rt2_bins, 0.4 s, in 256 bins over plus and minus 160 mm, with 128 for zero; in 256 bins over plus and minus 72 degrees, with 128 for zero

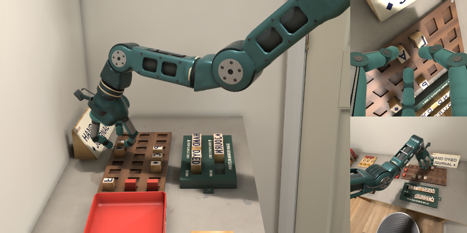R 447 -441 62, -22 -35 -91, -96 -8 26, 35, tips 0 -26 153, 22 13 152, -23 13 153. Camera 713 736 601, -31 -87 -37, -94 35 -3

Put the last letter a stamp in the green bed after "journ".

0 128 128 123 128 128 128 195 128 128 128 128 128 128 128 128 128
